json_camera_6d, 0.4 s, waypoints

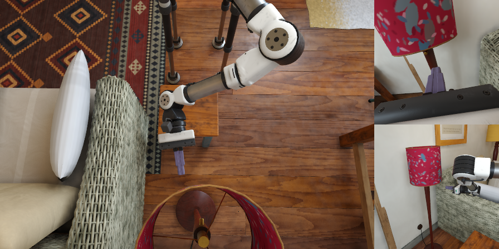R -18 144 779, 14 98 -13, -99 14 2, 0. Camera 1656, -1 -25 -97
{"arm": {"position": [-0.018, 0.144, 0.779], "rotation": [-0.038, -0.130, -0.991, -0.990, 0.140, 0.020], "gripper": 0.000}}

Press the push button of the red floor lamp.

{"arm": {"position": [0.045, 0.187, 0.763], "rotation": [-0.070, -0.481, -0.874, -0.986, 0.165, -0.012], "gripper": 0.000}}
